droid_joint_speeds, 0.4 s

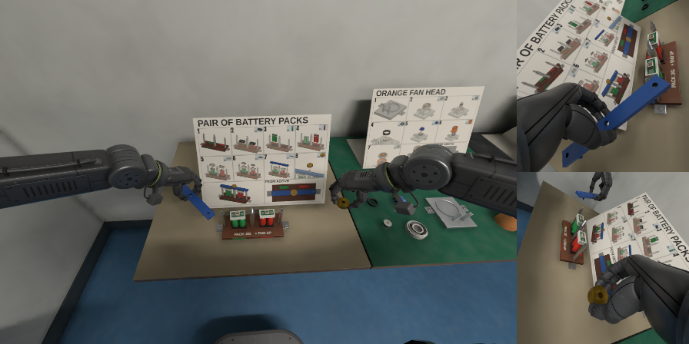R joints 103 82 -115 126 93 -43 -13, 416 -247 158, -1 0 -100, 60 80 0, 23, tips 13 21 104, 20 57 105, 5 58 105, -9 35 47, -18 35 43. L joints 102 57 -120 115 78 -33 15, 488 167 130, -1 1 -100, -67 74 1, 20, tips 12 -24 104, 19 -56 105, 5 -56 104, -8 -35 47, -18 -35 43. Torso joints 730. Base. Camera 133 -6 599, 68 -4 -74, -7 -100 0

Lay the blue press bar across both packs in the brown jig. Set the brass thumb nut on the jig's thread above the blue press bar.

[0.00, 0.00, 0.00, 0.00, 0.00, 0.00, 0.00, 0.89, 0.000, 0.000, 0.000, 0.000, 0.000, 0.000, 0.000, 0.000, 0.000, 0.000, 0.000, 0.000, 0.000, 0.000, 0.000, -0.24, -0.42, 0.33, 0.30, -0.92, -0.81, 1.72, 0.94, 0.000, 0.000, 0.000, 0.000, 0.000, 0.000, 0.000, 0.000, 0.000, 0.000, 0.000, 0.000, 0.000, 0.000, 0.000, 0.000, 0.000, 0.000, 0.000]
